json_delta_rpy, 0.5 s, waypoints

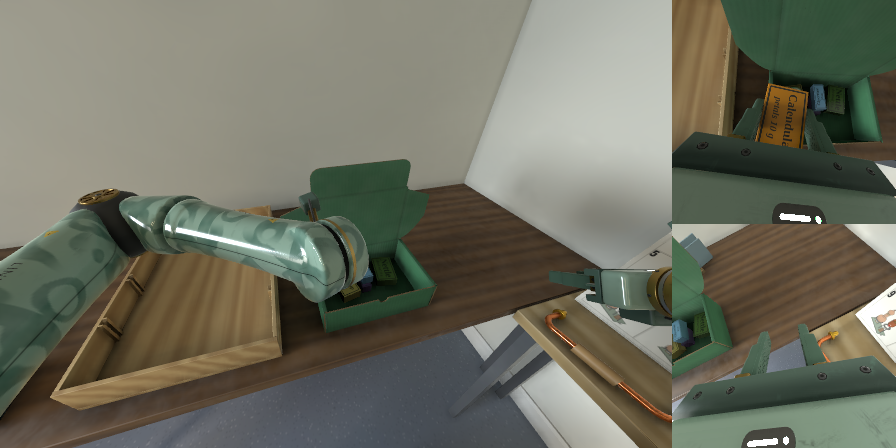R 531 -366 188, 74 9 -66, 13 -99 0, 39. L 512 80 182, 66 15 -73, 21 -98 -1, 54. Base. Head 8 37. Camera 208 12 504, 79 12 -60, 15 -99 0

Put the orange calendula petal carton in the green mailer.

{"right": {"position": {"x": -0.5, "y": 0.8, "z": 0.8}, "rotation": {"roll": 0.0, "pitch": -0.1, "yaw": 0.0}}, "left": {"position": {"x": 80.1, "y": -156.0, "z": -21.1}, "rotation": {"roll": 0.8, "pitch": -3.8, "yaw": -0.4}, "grip": 0.47}, "base": {"forward": 0.0, "left": 0.1, "turn_left": 0.0}}
